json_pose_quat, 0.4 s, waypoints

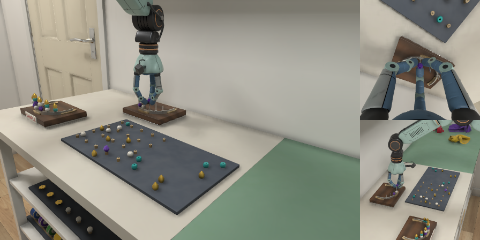R 610 177 71, 1 0 -100, 1 100 0, 10, tips 0 -13 146, 11 7 147, -12 6 147. Base. Camera 57 -415 303, 72 60 -35, 65 -76 4
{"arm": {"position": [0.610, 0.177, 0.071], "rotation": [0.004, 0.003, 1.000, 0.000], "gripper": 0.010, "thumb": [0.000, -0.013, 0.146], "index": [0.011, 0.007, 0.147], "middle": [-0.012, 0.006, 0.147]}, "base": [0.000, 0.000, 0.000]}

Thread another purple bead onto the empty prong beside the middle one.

{"arm": {"position": [0.610, 0.177, 0.061], "gripper": 0.000, "thumb": [0.000, -0.010, 0.145], "index": [0.005, 0.004, 0.145], "middle": [-0.006, 0.003, 0.144]}}
